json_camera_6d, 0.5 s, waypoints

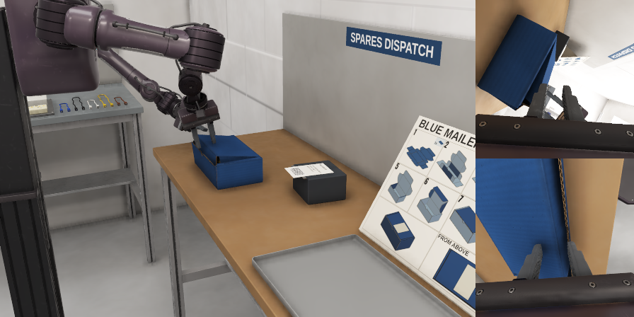R -98 -52 1601, 17 79 58, -93 32 -16, 37. L -108 -113 1732, 67 40 -62, 35 -91 -21, 22. Base. Camera 1447, -3 -94 -34
{"right": {"position": [-0.098, -0.052, 1.601], "rotation": [0.316, 0.519, -0.794, -0.934, 0.318, -0.164], "gripper": 0.037}, "left": {"position": [-0.108, -0.113, 1.732], "rotation": [0.653, 0.073, 0.754, 0.345, -0.914, -0.211], "gripper": 0.022}, "base": [0.000, 0.000, 0.000]}

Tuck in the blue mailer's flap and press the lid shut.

{"right": {"position": [-0.100, -0.039, 1.608], "rotation": [0.289, 0.316, -0.904, -0.957, 0.133, -0.260], "gripper": 0.037}, "left": {"position": [-0.108, -0.113, 1.733], "rotation": [0.654, 0.073, 0.753, 0.345, -0.915, -0.211], "gripper": 0.022}, "base": [0.000, 0.000, 0.000]}
